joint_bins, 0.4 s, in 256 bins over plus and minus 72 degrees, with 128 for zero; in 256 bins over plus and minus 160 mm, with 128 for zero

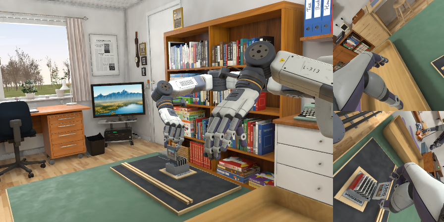R joints 109 81 -115 85 132 -71 -100, 497 -454 118, 26 0 -96, 1 100 0, 30, tips 15 15 124, 15 77 125, 6 44 69, -10 41 61, -22 40 55. L joints 83 0 -68 81 43 -99 68, 595 -100 207, 0 0 -100, -100 0 0, 96, tips 15 12 123, 21 -106 124, 4 -106 125, -13 -107 122, -28 -104 102. Torso joints 605. Camera 1044 306 382, -57 -81 -14, -82 58 -4

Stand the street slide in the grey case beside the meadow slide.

122 128 127 129 129 135 123 41 128 128 128 128 128 128 128 128 128 128 128 128 128 128 128 128 128 128 128 128 128 128 255 128 128 128 128 128 128 128 128 128 128 128 128 128 128 128 128
